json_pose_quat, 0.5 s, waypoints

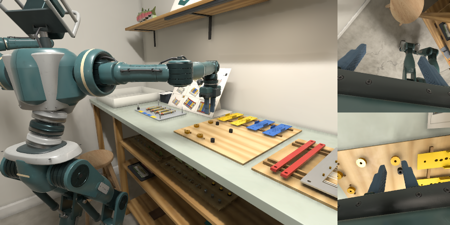R 334 -616 75, 0 1 -100, 85 -53 0, 32. L 365 370 235, 0 0 -100, 0 -100 0, 110. Base. Camera -576 -693 327, 92 29 -28, 29 -96 -3
{"right": {"position": [0.334, -0.616, 0.075], "rotation": [0.003, -0.875, -0.485, -0.001], "gripper": 0.032}, "left": {"position": [0.365, 0.370, 0.235], "rotation": [0.000, 1.000, 0.001, 0.000], "gripper": 0.110}, "base": [0.000, 0.000, 0.000]}

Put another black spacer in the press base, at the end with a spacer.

{"right": {"position": [0.319, -0.657, 0.045], "rotation": [0.001, -0.846, -0.533, 0.002]}}
